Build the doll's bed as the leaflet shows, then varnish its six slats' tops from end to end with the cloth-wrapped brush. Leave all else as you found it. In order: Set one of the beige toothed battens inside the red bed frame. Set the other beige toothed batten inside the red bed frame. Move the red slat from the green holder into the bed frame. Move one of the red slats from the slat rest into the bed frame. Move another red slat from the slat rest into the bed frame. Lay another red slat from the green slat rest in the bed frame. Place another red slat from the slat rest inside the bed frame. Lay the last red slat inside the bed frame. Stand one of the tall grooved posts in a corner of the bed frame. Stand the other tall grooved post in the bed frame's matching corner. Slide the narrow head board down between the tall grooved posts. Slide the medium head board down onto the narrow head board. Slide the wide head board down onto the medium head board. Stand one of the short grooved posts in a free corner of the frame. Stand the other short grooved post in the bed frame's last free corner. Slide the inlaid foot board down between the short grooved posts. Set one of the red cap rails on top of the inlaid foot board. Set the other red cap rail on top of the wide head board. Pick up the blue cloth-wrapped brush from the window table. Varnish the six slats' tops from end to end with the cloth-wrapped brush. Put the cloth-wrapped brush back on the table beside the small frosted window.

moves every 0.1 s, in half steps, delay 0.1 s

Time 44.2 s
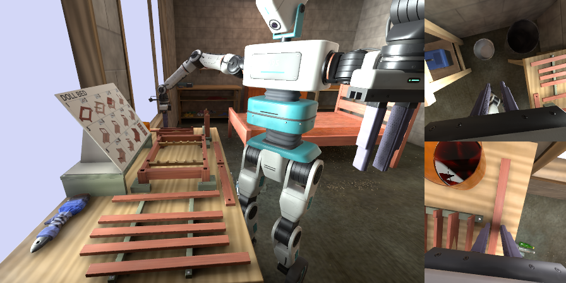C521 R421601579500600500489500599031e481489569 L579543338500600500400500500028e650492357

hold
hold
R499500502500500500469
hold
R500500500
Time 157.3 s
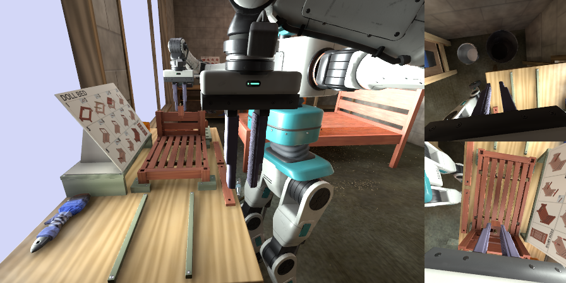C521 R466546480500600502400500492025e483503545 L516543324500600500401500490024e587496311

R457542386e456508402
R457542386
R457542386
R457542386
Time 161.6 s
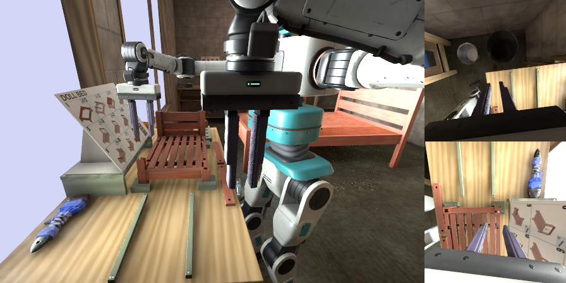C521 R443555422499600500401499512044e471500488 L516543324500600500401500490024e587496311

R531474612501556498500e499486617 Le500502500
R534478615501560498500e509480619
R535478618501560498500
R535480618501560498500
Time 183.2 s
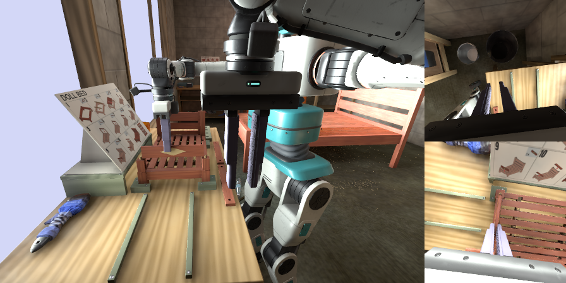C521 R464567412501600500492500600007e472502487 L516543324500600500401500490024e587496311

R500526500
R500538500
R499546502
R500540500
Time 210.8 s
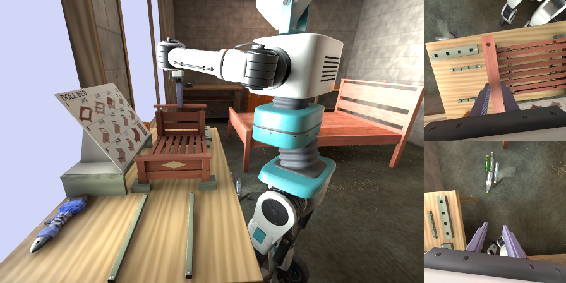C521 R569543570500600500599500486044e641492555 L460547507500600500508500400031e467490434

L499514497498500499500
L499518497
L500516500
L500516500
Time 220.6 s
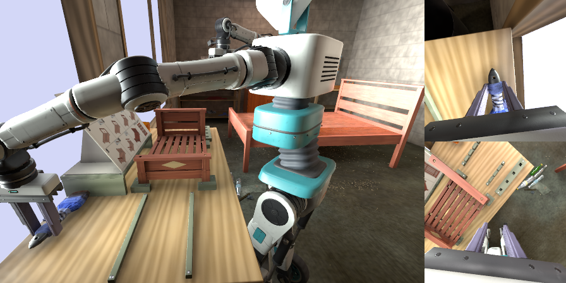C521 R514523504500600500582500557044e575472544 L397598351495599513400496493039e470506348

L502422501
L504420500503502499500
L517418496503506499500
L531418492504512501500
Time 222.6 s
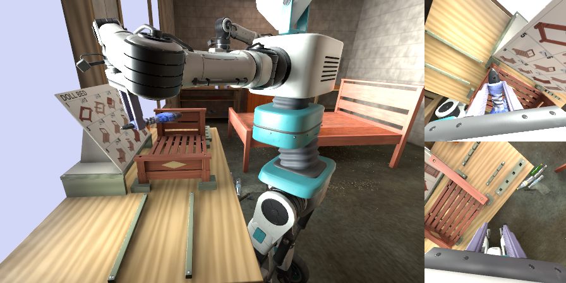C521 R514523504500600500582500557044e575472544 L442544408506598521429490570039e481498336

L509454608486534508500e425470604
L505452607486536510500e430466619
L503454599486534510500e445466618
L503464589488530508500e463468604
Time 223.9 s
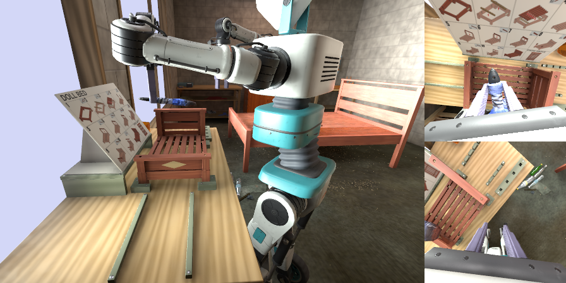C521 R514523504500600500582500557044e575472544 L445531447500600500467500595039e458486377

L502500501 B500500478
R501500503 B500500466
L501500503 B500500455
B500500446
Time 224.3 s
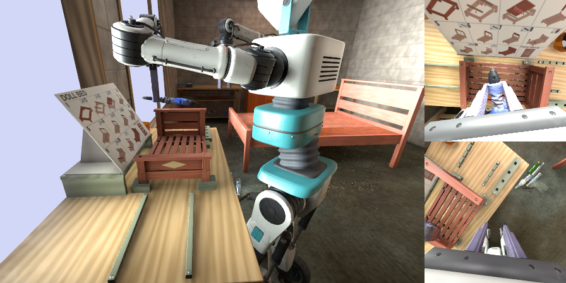C521 R517523507500600500584500554044e582472544 L446531453500600500472500596039e455486385

R502500501 L501498503 B500500438
B500500432
R502500501 B500500427
B500500424
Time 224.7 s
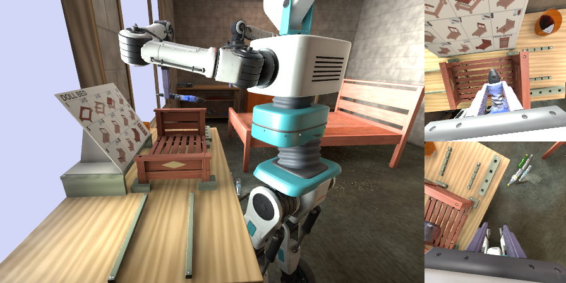C521 R534523519500600500593500536044e604472543 L453531481500600500492500600039e449486409

L502500501 B500500423
B500500424
L500500500 B500500427
B500500432
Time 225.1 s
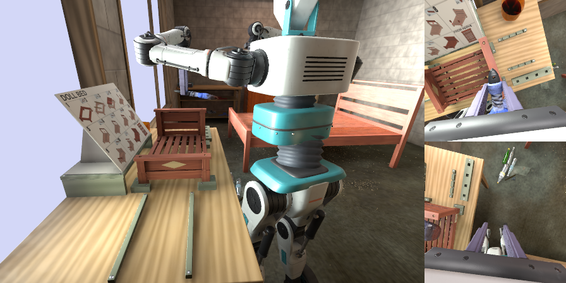C521 R556523528500600500599500513044e630472535 L469531509500600499515501599039e448485441

B500500438
B500500445
B500500455
B500500465
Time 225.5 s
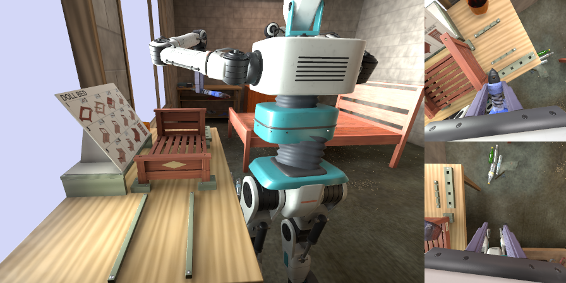C521 R576523531500600500600500494044e649472524 L487531530500600499534501594039e453485467

R498500499 L499500497 B500500476
B500500488
R496500500 L496498499 B503500497
L496498499501500498500 B512500501
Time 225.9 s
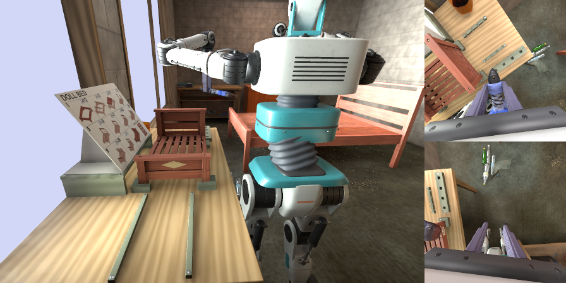C521 R584523531500600500599500486044e656472518 L495531537500600500541500591039e456486477

B525500501
B537500500
B547500499
B555500500
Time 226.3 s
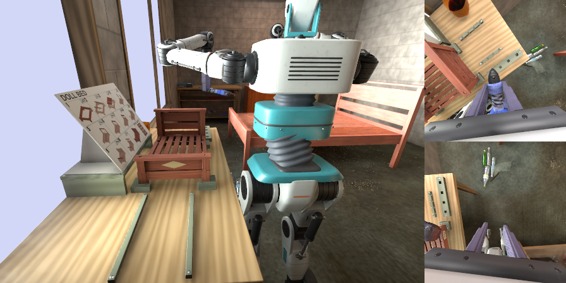C521 R582523538500600501599500486044e655472528 L493530543500600501541499591039e455486485

B560500500
B563500500
B563500500
B561500500
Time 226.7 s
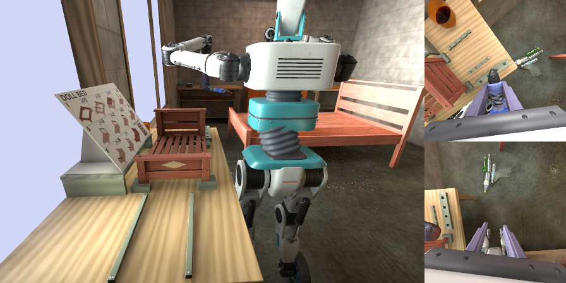C521 R580523566500600501599500486044e653472553 L491531572500600500541500591039e453486511

R501500498 B557500499
B550500499
B541500500
B530500500
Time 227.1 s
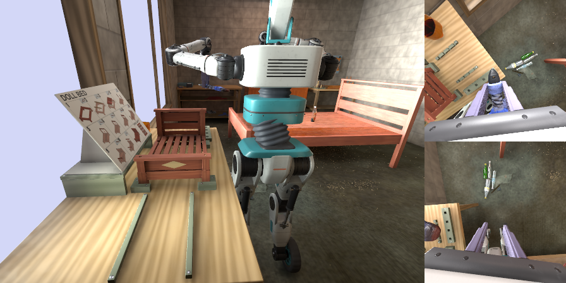C521 R579523592500600500599500486044e651472579 L489531598500600500541500591039e451486537

B518500500
B506500501
B500500505
B499500512
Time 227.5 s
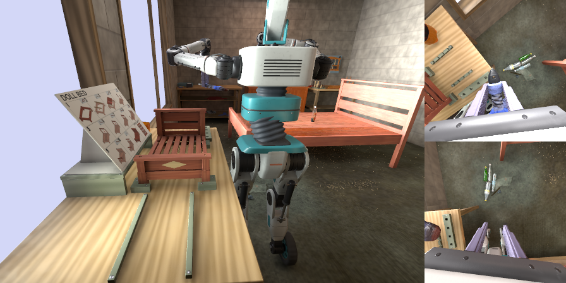C521 R578524601500600500599500486044e650472588 L489531607500600500541500591039e450486546

B500500520
B500500528
L498500499 B500500535
B501500542
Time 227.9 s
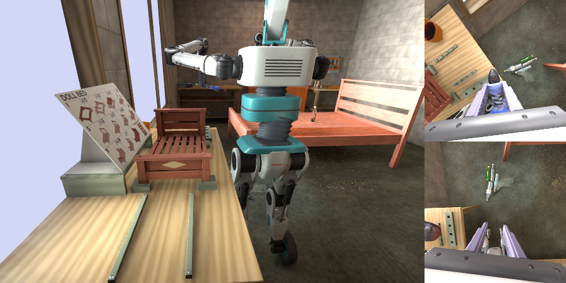C521 R572523600500600500600500491044e645472591 L483531601500600500536500593039e448486538

R498500499 B501500549
B500500556
R498500499500498500500 L499500497 B500500562
B500500566
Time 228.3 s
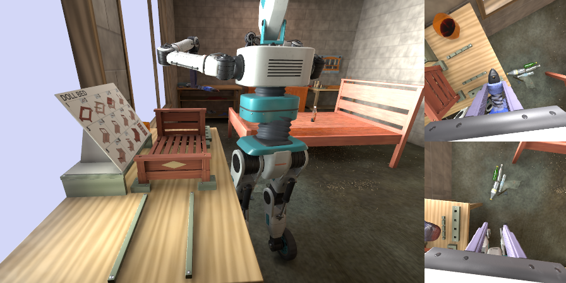C521 R557523599500600500600500506044e630472600 L469531586500600500522500598039e443486518

B500500570
B500500574
B500500578
B500500580
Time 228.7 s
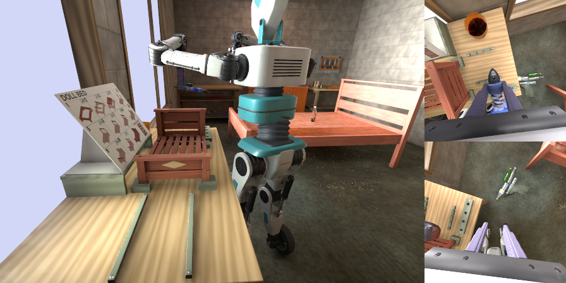C521 R536523592500600500596500528044e607472609 L453531560500600500500500600039e442486489

B500500581
B500500582
B500500582
B500500581
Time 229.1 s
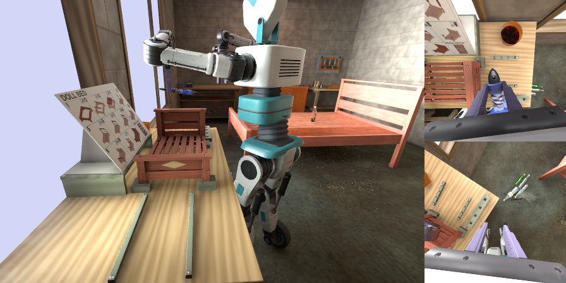C521 R514523579500600500586500551044e579472613 L441531528500600500476500597039e449486456

B500500580
B500500578
B500500574
B500500570
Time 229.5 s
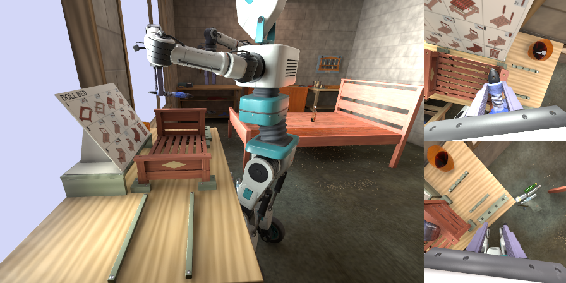C521 R497523561500600500571500570044e551472610 L438531494500600501453500588039e463486426

L500500500498500499500 B500500565
B500500560
B500500555
L501498503 B500500549
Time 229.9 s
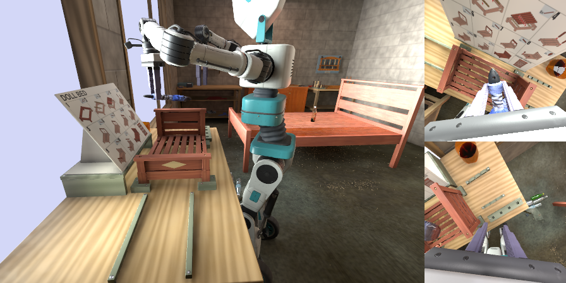C521 R486523543500600500555500583044e529472603 L442531466500600500436500577039e480486405

B500500541
B500500534
L499500502 B500500527
B500500519
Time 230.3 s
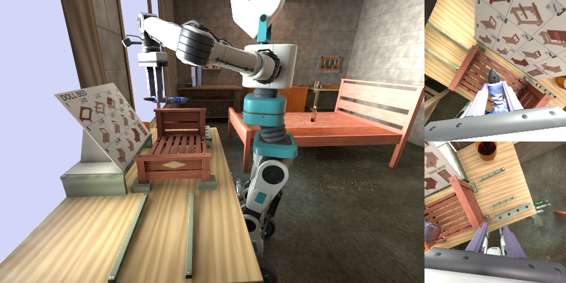C521 R481523531500600500544500590044e516472596 L448531448500600500426500568039e493486393

R501500503 B500500511
R501500503500502500500 L499500502
hold
hold
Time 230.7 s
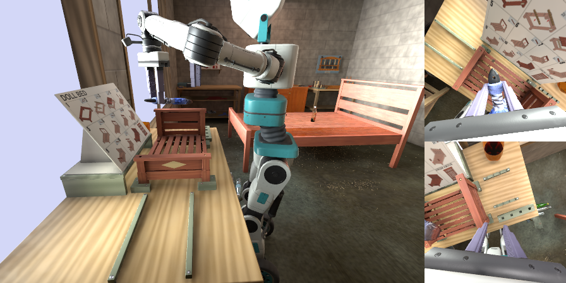C521 R480523528500600500541500591044e512472593 L449531443500600500424500565039e497486390

hold
R502492507500502500500 L490484509497504503500
R503486516500504500500 L476470523493510506500e483472528
R503494531500508500500 L456466543489518511500e470458551
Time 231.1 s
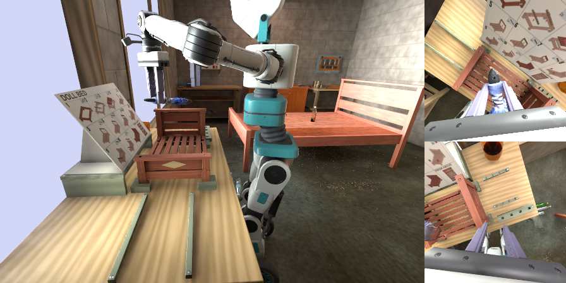C521 R480523528500600500542500591044e512472594 L448530444500600499425500566039e496485391

R503506542500510500500 L439468560485524516500e463450571
R504514553500514500500 L423470574482530521500e464446585
R505518562500516500500 L414466581481534527500
R507520567500518500500 L411464584482536530500
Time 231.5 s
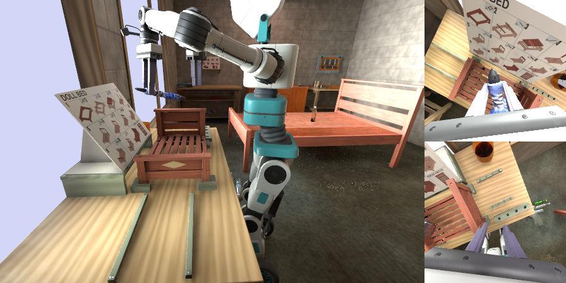C521 R481523537499600500549500587044e516473601 L436523456488599489437501578039e488474406

R507522571500518500500 L412466587485536529500
R509524574501518498500 L412470591487536529500
R509524574501520498500 L415476594488536532500
R507522573500520500500 L418486599489536534500
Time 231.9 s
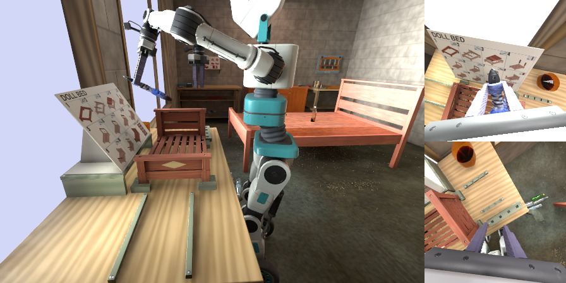C521 R482528552500600500560500580044e524477613 L417516475464592484460501592039e483470426

R507522571500520500500 L422496605491538535500
R507524571500520500500 L429508610496538535500
R507522573500518500500 L435518610498536533500
R507522571501518498500 L444528614499536532500
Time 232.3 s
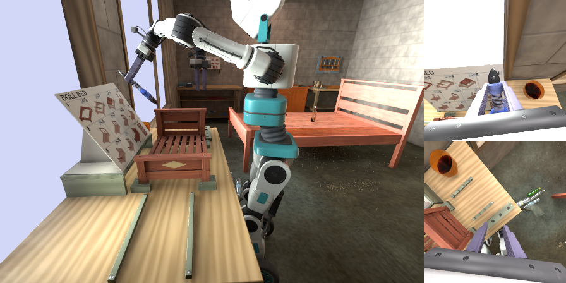C521 R484533568500600500572501569044e534482622 L400514498439579491486501599039e480471441

R507522571503518499500 L451536614501536532500
R506520564502516501500 L455542614503536531500
R505518555500514500500 L457544614506534530500
R505518544500512500500 L461544616508534531500
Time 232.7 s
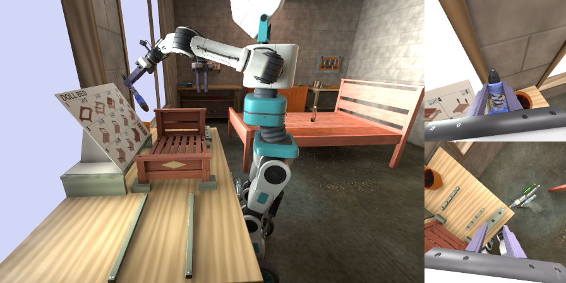C521 R485538583500600500580500559044e543486629 L389521523422562509512501599039e478479451

R504520536500510500500 L462544612508534529500
R501518520 L467538599510530525500
R501516509 L474534582509524521500
R501510503502502501500 L484534554508516514500
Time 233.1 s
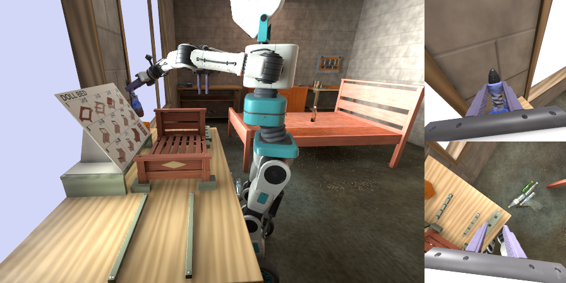C521 R486542591500600499584500554044e548489632 L381530547416544531535500594039e478491463

L491532529504510508500
R500500500500500500500 L496520511
L499508502
hold
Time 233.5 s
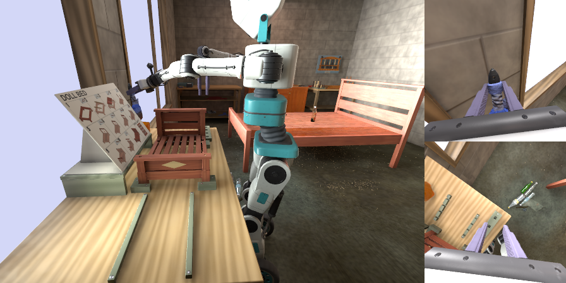C521 R486543591500600500585500553044e549490632 L378536555416537539542500591039e480499469

hold
hold
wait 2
L500520500
L500540500
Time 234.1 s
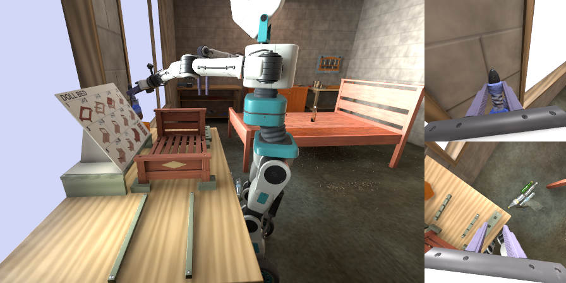C521 R486543592500600500585500553044e549490632 L378536555416537539542500591039e480499469

L500558500
L500564500
L500562500
L500554500
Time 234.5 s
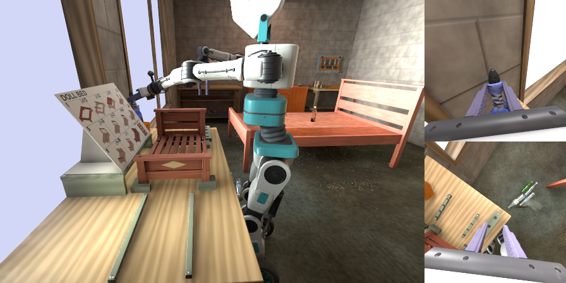C521 R486543591500600500585500553044e549490632 L378546555416537539543500590039e481505471

L502540501
L501528498
L501514498
hold
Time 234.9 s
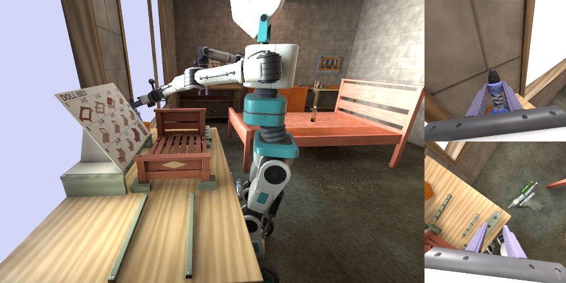C521 R486543591500600500585500553044e549490632 L378557555416537539542500591039e483511474

hold
L500478500
L500454500
L500438500
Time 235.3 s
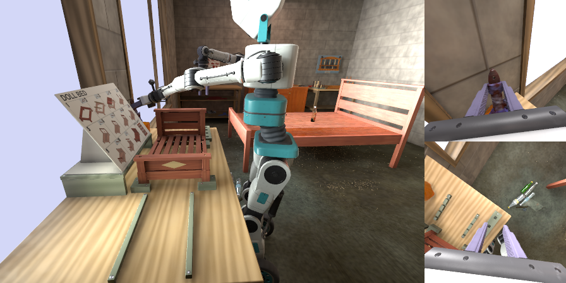C521 R486543592500600500585500553044e549490632 L378556555416537539542500591039e482511473

L500434500
L500432500
L501432498
L502428488500494500500
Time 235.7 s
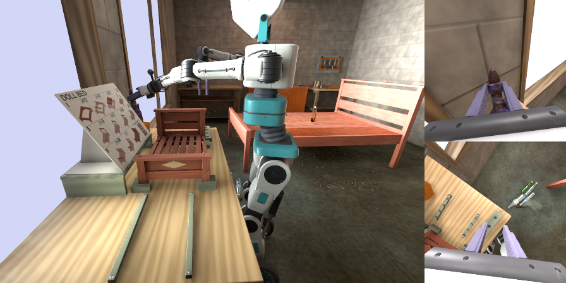C521 R486543591500600500585500553044e549490632 L378542555416537539542500591039e480502470

L507426477499488497500
L515428454498478495500
L523436434498466493500
L528452414500456489500
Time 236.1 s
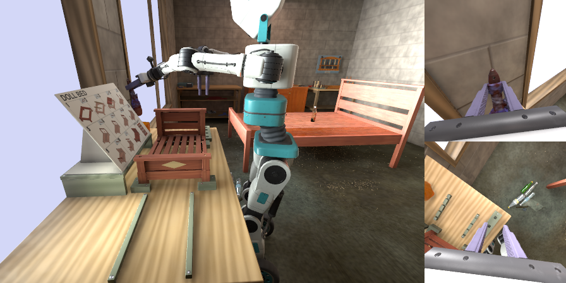C521 R486543592500600500585500553044e549490632 L380526549413539531534500594039e479491465

L533468401499450487500
L539478391499446487500
L543480386499442487500
L545482380501438485500
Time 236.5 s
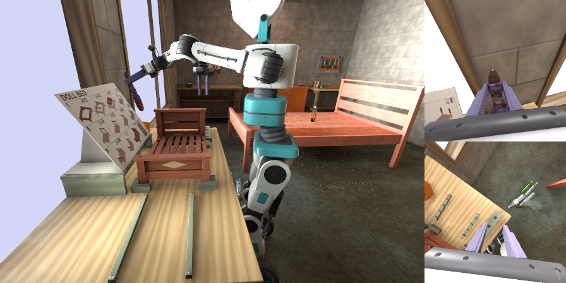C521 R486543591500600500585500553044e549490632 L387518528412547500499500600039e479481461

L549482382504436484500
L551482382505438487500
L552482383507438488500
L554486384509438488500
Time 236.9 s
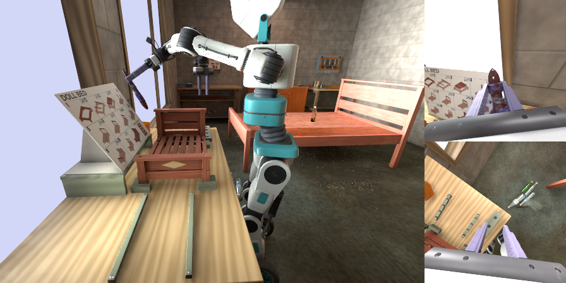C521 R486543592500600500585500553044e549490632 L398514503426556464456500590039e481476460

L557492389509438488500
L562502393511438489500e504474482
Re501492498 L567514397512436492500e508466473
L574530404512438492500e508470462
